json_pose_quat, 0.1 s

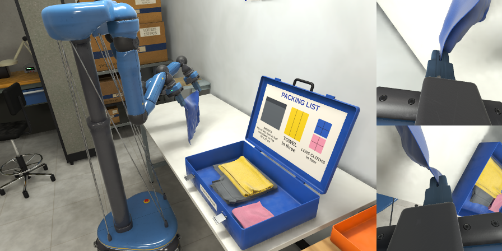R 370 -85 297, 40 -22 -89, 61 -65 44, 2. L 555 100 298, 40 -22 -89, -62 65 -44, 2. Base. Camera -101 -1467 850, 30 85 -43, 93 -37 -7
{"right": {"position": [0.370, -0.085, 0.297], "rotation": [0.186, 0.897, 0.373, 0.147], "gripper": 0.002}, "left": {"position": [0.555, 0.100, 0.298], "rotation": [0.146, -0.375, 0.897, -0.185], "gripper": 0.002}, "base": [0.000, 0.000, 0.000]}

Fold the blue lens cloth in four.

{"right": {"position": [0.377, -0.093, 0.288], "rotation": [0.179, 0.900, 0.372, 0.140], "gripper": 0.000}, "left": {"position": [0.563, 0.093, 0.287], "rotation": [0.143, -0.373, 0.898, -0.182], "gripper": 0.003}}
